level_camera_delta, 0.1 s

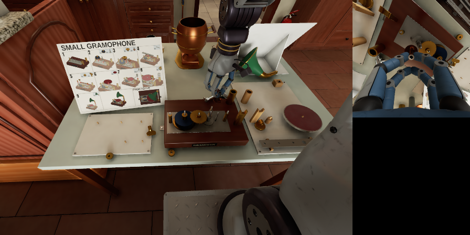R 144 372 411, -1 100 0, -80 -1 -60, 4, tips 19 -10 145, 18 11 146, -18 4 146, -18 -5 145. Base. Head -3 53. Camera 555, 0 79 61, 100 0 0

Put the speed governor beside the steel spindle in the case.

R511520485499501499496t499528483i500460473m500462470r500537472 B500500500
